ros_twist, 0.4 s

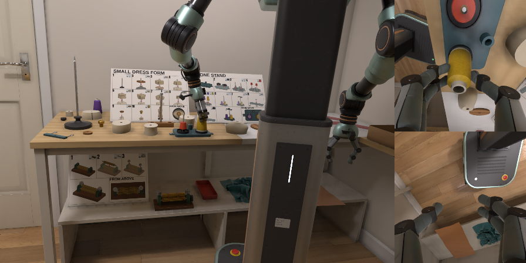R 111 -246 767, 0 0 -100, 0 100 0, 59, tips 0 -39 145, 12 38 146, -12 38 146. L 299 328 846, 8 -25 -96, 94 34 -1, 30, tips 0 24 145, 12 -24 147, -12 -23 147. Base. Camera -1035 200 1151, 96 10 -27, 12 -99 6

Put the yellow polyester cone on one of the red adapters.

right_twist: {linear: {x: 0.000, y: 0.000, z: 0.000}, angular: {x: 0.00, y: 0.00, z: 0.00}}
right_gripper: {position: 0.060}
right_thumb: {thumb_x: 0.000, thumb_y: 0.000, thumb_z: 0.000}
right_index: {index_x: 0.000, index_y: 0.000, index_z: 0.000}
right_middle: {middle_x: 0.000, middle_y: 0.000, middle_z: 0.000}
left_twist: {linear: {x: -0.001, y: -0.001, z: -0.011}, angular: {x: 0.00, y: 0.00, z: 0.00}}
left_gripper: {position: 0.016}
left_thumb: {thumb_x: 0.000, thumb_y: 0.000, thumb_z: 0.000}
left_index: {index_x: 0.000, index_y: 0.000, index_z: 0.000}
left_middle: {middle_x: 0.000, middle_y: 0.000, middle_z: 0.000}
cmd_vel: {linear: {x: 0.000, y: 0.000}, angular: {z: 0.000}}
